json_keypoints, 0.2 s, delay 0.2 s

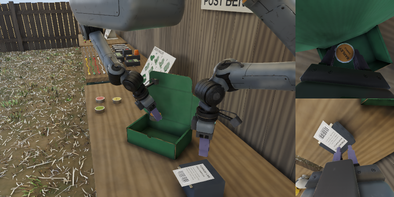R 181 -159 143, 0 -1 -100, 87 50 -1, 22. L 256 179 116, 48 -11 -87, -24 -97 -1, 55. Base. Camera -356 -536 611, 57 72 -40, 78 -63 -2
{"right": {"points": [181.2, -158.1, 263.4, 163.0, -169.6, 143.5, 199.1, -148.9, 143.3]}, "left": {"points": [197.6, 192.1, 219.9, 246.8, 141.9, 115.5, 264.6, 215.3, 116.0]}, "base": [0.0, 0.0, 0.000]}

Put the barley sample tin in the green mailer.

{"right": {"points": [180.7, -158.3, 263.2, 162.4, -169.7, 143.4, 198.6, -149.0, 143.1]}, "left": {"points": [223.4, 123.4, 218.8, 269.5, 72.1, 114.6, 291.2, 138.1, 114.9]}, "base": [-0.2, 0.1, 0.000]}
